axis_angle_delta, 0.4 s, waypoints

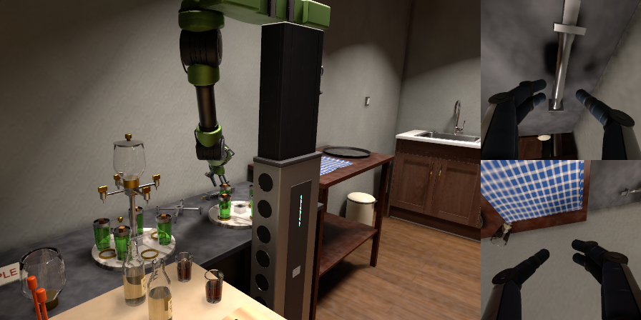R 306 -699 495, 50 -4 -87, 9 100 0, 34, tips 0 -26 146, 12 25 147, -12 25 146. L 470 -203 60, 14 -27 -95, 99 5 13, 45, tips 0 32 145, 12 -30 147, -12 -30 147. Base. Camera -770 919 608, 68 -70 -23, -72 -70 2

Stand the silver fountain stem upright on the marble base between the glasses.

right position: -0.1 -0.2 -0.1; rotation: 0.70 -0.70 0.13 0.2; gripper: 3.4; thumb: 0.0 -0.1 -0.1; index: 0.0 0.0 0.0; middle: 0.0 0.1 0.0
left position: -0.1 -0.1 0.0; rotation: 0.68 -0.71 0.17 0.2; gripper: 4.5; thumb: 0.0 0.0 0.0; index: 0.0 0.0 0.0; middle: 0.0 0.0 0.0
base: -0.1 -0.1 0.0
